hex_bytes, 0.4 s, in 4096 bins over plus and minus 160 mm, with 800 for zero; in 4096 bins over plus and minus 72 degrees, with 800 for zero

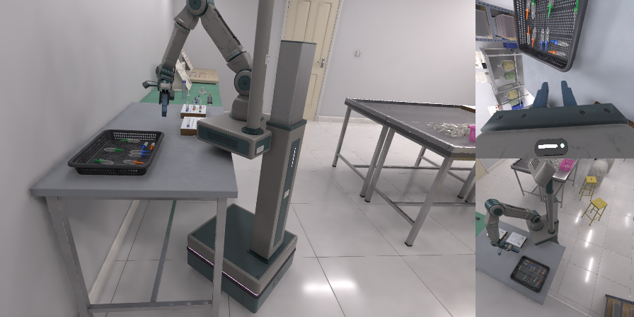R -315 333 1153, 15 69 -71, -26 72 65, 26. Base. Camera 465, 3 43 90, 100 -8 0

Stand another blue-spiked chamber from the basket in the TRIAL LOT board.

99B7849767547F24C3C49800800800
